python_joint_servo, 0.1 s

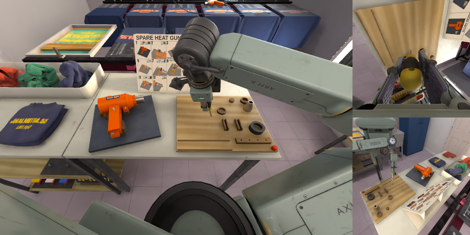R joints 58 108 -58 136 -80 102 -18, 590 49 203, 42 -13 -90, 90 18 39, 30. Torso joints 611. Base. Head 20 50. Camera 228 26 536, 60 22 -77, 34 -94 0
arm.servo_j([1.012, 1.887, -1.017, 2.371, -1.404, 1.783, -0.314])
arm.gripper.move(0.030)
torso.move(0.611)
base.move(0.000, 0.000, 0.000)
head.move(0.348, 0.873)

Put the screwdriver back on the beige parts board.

arm.servo_j([1.094, 1.941, -1.088, 2.344, -1.269, 1.866, -0.538])
arm.gripper.move(0.028)
